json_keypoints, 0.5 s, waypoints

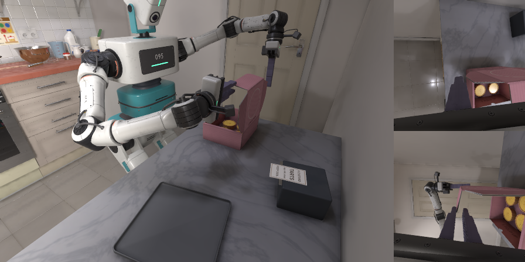R 520 -34 1038, -6 100 -1, -11 -2 -99, 16. L 560 252 986, 11 -25 -96, 16 -95 27, 0. Base. Camera 811 -626 1242, -52 70 -50, 81 59 -1
{"right": {"points": [527.2, -153.3, 1039.4, 522.2, -33.3, 1056.4, 518.3, -33.8, 1020.2]}, "left": {"points": [547.2, 282.3, 1101.3, 561.4, 242.5, 988.6, 558.2, 261.5, 983.2]}, "base": [0.0, 0.0, 0.000]}

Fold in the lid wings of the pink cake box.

{"right": {"points": [539.9, -199.8, 1078.0, 537.9, -85.4, 1037.3, 536.9, -102.7, 1005.2]}, "left": {"points": [547.1, 282.3, 1101.3, 561.3, 242.5, 988.6, 558.1, 261.5, 983.2]}}
